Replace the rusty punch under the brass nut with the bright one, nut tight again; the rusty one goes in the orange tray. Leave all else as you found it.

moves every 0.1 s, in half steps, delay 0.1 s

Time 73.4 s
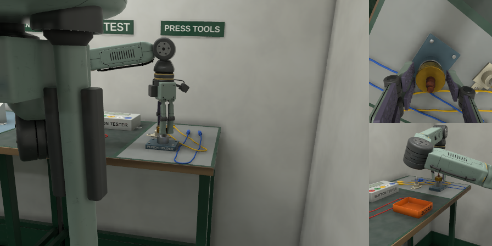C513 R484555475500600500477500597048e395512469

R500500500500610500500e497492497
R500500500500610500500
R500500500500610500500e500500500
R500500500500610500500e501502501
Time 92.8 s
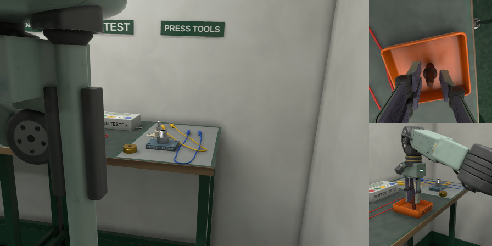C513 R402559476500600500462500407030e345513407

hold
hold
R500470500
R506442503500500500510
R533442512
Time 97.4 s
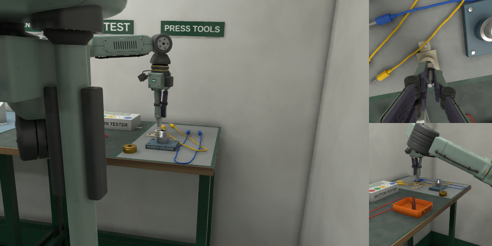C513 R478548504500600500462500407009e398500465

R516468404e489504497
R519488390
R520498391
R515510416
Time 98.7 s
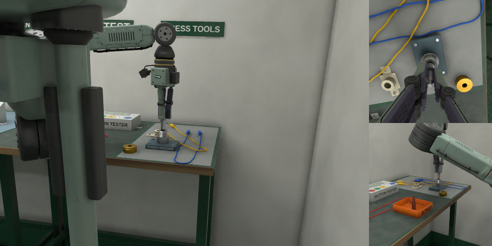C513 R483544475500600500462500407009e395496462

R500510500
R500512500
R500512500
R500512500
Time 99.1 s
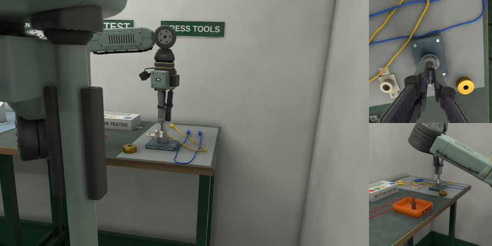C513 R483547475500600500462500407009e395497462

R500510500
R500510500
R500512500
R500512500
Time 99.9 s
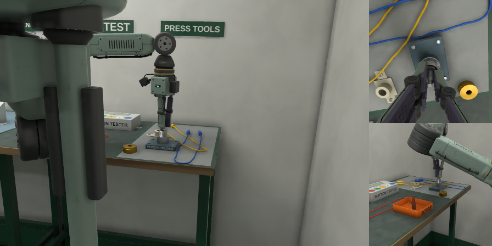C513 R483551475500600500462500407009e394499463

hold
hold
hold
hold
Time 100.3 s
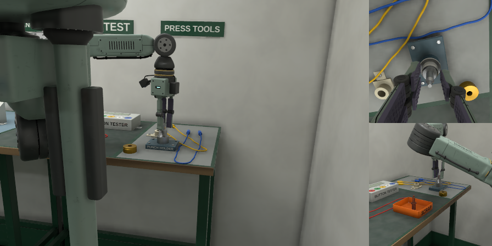C513 R483552475500600500462500407030e394499463

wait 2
R500470500e501496499
R494442497500500500532
R462446479
R428474460
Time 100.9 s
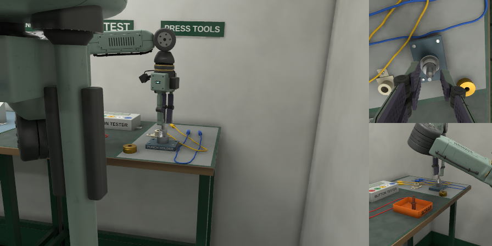C513 R483545474500600500462500407032e392497461

R403502447
R406526447e406534453
R422560457
R447584471
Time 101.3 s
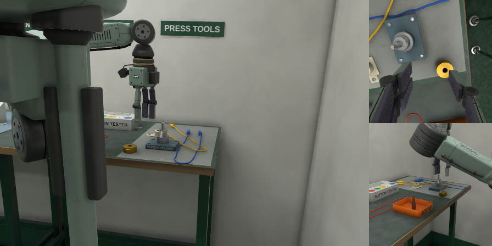C513 R466545465500600501462501407060e378500452

R473582485
R490560493
R497532497
R499512499
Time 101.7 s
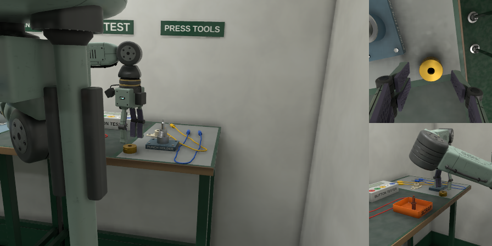C513 R459560461500600500462500407062e370507449

hold
hold
R499512501
R499526501500500500490e497518506
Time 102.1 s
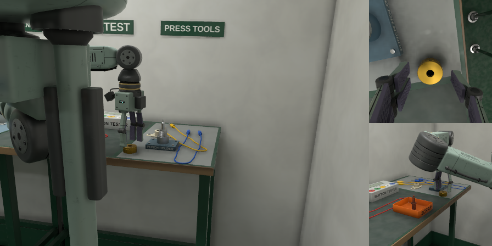C513 R459562461500600500462500407062e370508449

R500530500
R501526499
R500514500
R500504500
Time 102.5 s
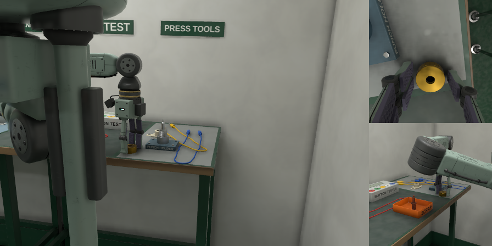C513 R459568461500600500462500407052e369511450

hold
R500500500500500500478
hold
hold
hold
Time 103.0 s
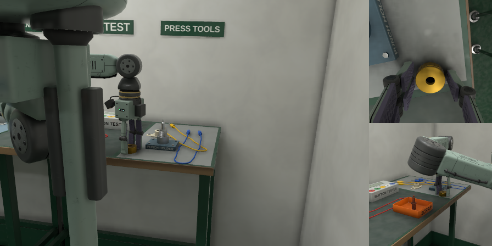C513 R459568461500600500462500407046e369511450

hold
hold
hold
hold
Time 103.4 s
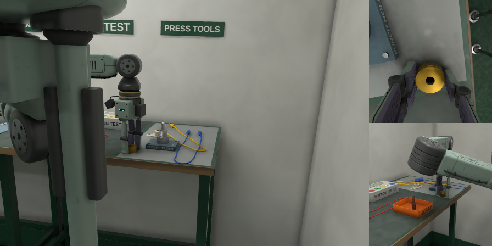C513 R459568461500600500462500407040e369511450

hold
hold
R500492500
R500480500
R501452501
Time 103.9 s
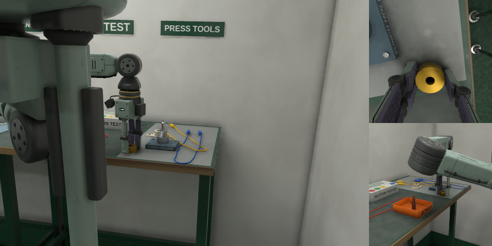C513 R459567461500600500462500407040e369511450

R506426503
R514406508
R530402515e535458512
R553420529
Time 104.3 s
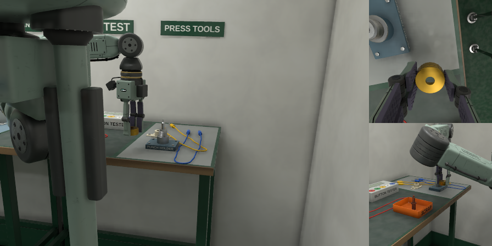C513 R461551462500600500462500407040e371504449

R572444540
R585472547
R585494547
R567512538
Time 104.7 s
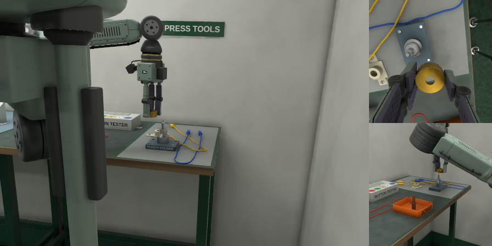C513 R478541472499600499462499407040e390495458

R543520525
R517516511
R504506504
hold
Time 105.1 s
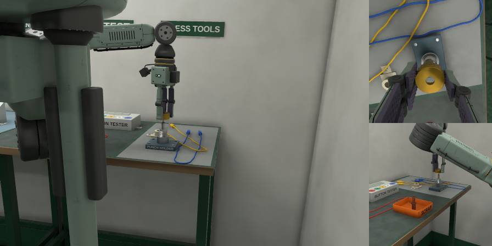C513 R483544475500600500462500407040e395495461

hold
R501516499e497512506
R501532499e496520510
R500542500
R500538500
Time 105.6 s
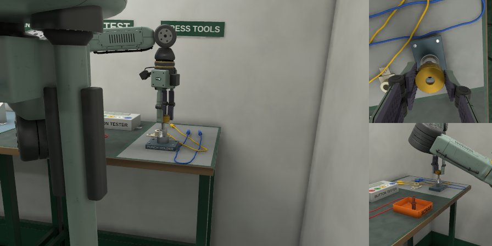C513 R484547475500600500462500407040e395498462

R500528500
R500518500
R499512499
R500512500
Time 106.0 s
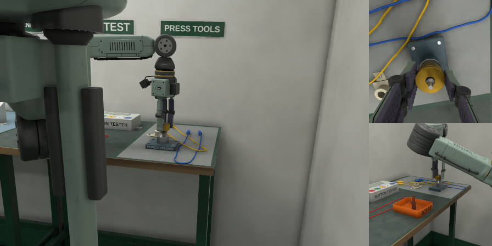C513 R484553475500600500462500407040e394500463

hold
R500502500
hold
hold
R500502500500524500500
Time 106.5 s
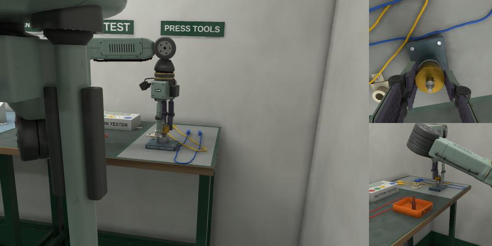C513 R484554475500600500462500407040e394500463

R500502503500550500500
R500502503500580500500
R500502503501600499500
R500502503500612500500e503552523
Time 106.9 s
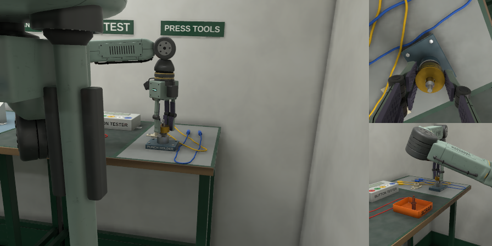C513 R483554475500600500428500430040e395504465

R501502501500612500500
R501502501500614500500e503520508
R501502501500612500500
R501502501500612500500e496498499
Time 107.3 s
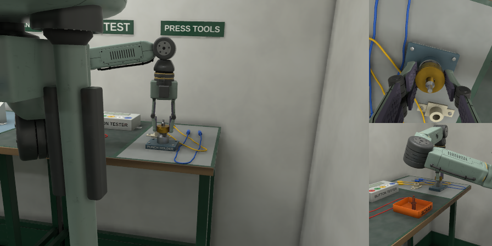C513 R483554475500600500400500503040e395512469

R501502501500612500500e500500500
R501502501500614500500e496492496
R501502501500614500500e501504501
R501502501500612500500e500500500
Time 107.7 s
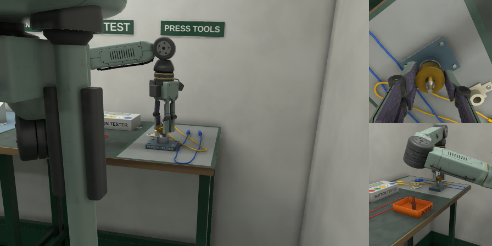C513 R483554475500600500432500574040e395512468

R501502501500616500500e501504501
R501502501500614500500e500500500
R501502501500614500500e500500500
R501502499500610500500e499496499
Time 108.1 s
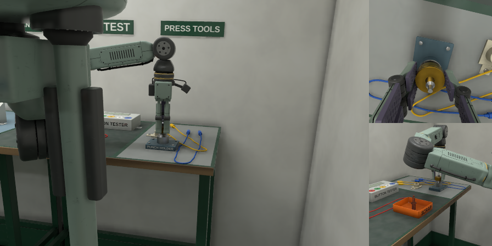C513 R483554475500600500508500600040e395512469

R501502499500610500500e500500500
R500502500500614500500e503506503
R500502500500612500500e500500500
R500502500500612500500e501504501
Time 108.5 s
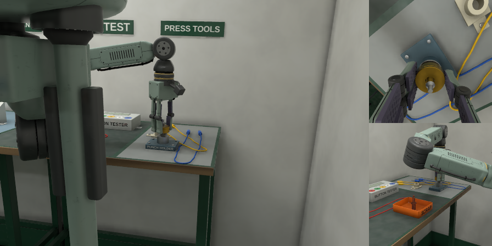C513 R483555475500600500582500557040e395512469

R500502500500614500500e501496499
R500502500500612500500
R500502500500614500500e500500500
R500502500500612500500e500500500
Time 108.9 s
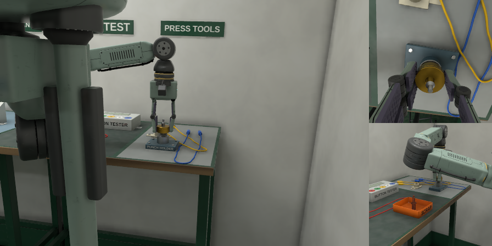C513 R484555475500600500599500489040e395513469

R500502500500612500500e499488496
R500500500500612500500
R500500500500606500500e504518507
R499500501500582500500
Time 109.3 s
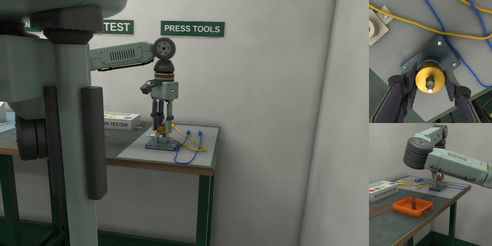C513 R484555475500600500561500421040e395513469

R499500501500550500510
R499500501500508500508
R500500500500468500500
R500500500500426500500
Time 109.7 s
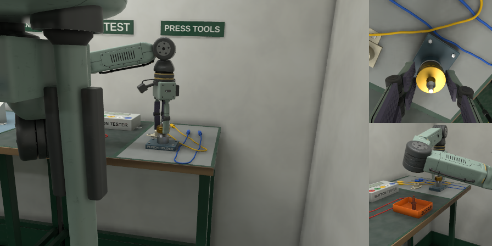C513 R483555475500600500544500410048e396515470

R500500500500398500500
R500500500500388500500
R500498500500386500500
R500498500500382500500
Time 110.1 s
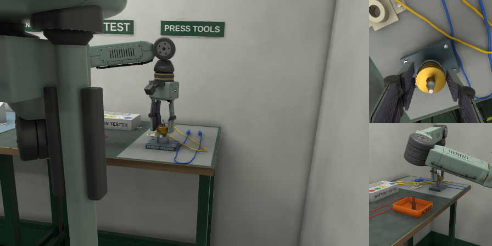C513 R483555475500600500594500465048e394507466

R500500500500382500500e499478490
R500500500500384500500e499492496
R500500500500384500500e500502500
R500500500500384500500e500506503
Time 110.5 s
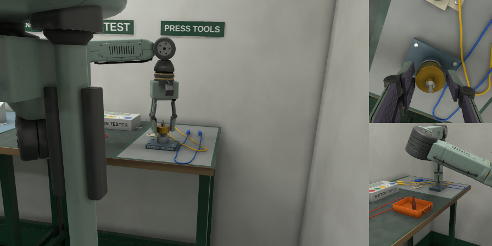C513 R484555475500600500593500537048e394503465

R500500500500384500500e501502501
R500500500500384500500e500498500
R500500500500382500500e500496497
R500500500500386500500e500506503
